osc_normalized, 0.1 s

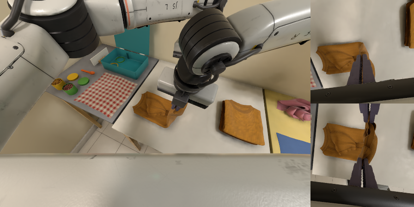R 338 -77 994, 22 -3 -98, -42 -90 -7, 5. L 451 -130 994, -7 -2 -100, -42 -90 5, 4. Base. Head 0 57. Camera 140 0 1322, 54 0 -84, 0 -100 0

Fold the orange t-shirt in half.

[0.000, 0.000, 0.000, 0.000, 0.000, 0.000, 1.00, -0.005, -0.009, 0.001, 0.000, 0.000, 0.000, 0.95, 0.000, 0.000, 0.000, 0.000, 0.000]
